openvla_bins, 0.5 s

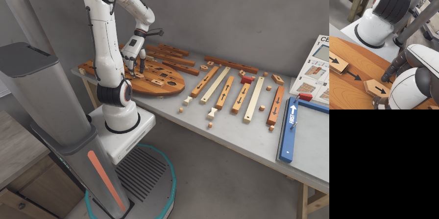R -156 -212 936, 1 73 69, -55 58 -61, 24, tips 22 34 176, 22 97 178, 9 62 91, -15 59 82, -31 58 75. Base. Camera 1409, -1 -73 -69

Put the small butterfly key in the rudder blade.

158 125 107 129 108 110 47 128 129 128 128 127 128 128 128 137 128 127 134 129 127 133 128 128 128
